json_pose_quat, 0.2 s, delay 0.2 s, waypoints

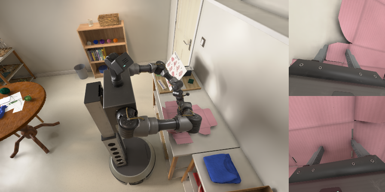R 488 -70 15, 1 0 -100, -1 -100 0, 88. L 615 123 20, 36 -17 -92, -11 -98 14, 57. Base. Camera 106 -677 1127, 10 69 -72, 98 -20 -5
{"right": {"position": [0.488, -0.070, 0.015], "rotation": [0.000, 1.000, -0.006, 0.004], "gripper": 0.088}, "left": {"position": [0.615, 0.123, 0.020], "rotation": [0.077, 0.979, -0.041, 0.186], "gripper": 0.057}, "base": [0.000, 0.000, 0.000]}

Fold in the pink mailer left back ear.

{"right": {"position": [0.487, -0.070, 0.010], "rotation": [-0.003, 1.000, -0.005, 0.001]}, "left": {"position": [0.615, 0.115, 0.025], "rotation": [0.091, 0.978, -0.041, 0.183], "gripper": 0.056}, "base": [0.000, 0.000, -0.001]}
